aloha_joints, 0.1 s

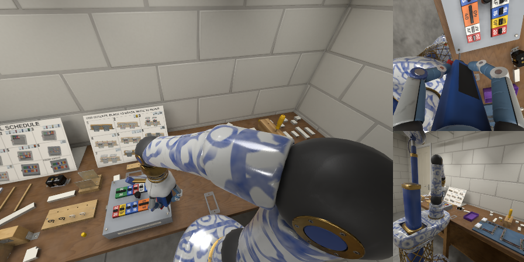R joints -38 -7 1 131 1 56 82, 278 179 1091, -1 1 -100, 71 -70 -1, 39, tips 0 -24 145, 26 14 145, -25 13 146. Torso joints 593. Base. Camera 21 130 1624, 72 -18 -67, -25 -97 0
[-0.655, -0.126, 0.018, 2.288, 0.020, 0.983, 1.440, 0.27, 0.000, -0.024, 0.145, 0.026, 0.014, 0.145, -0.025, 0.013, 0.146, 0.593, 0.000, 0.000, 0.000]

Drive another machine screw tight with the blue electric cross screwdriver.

[-0.662, -0.109, 0.030, 2.283, 0.021, 0.970, 1.458, 0.17, 0.000, 0.002, 0.130, -0.011, -0.004, 0.122, 0.011, -0.006, 0.121, 0.593, 0.000, 0.000, 0.000]
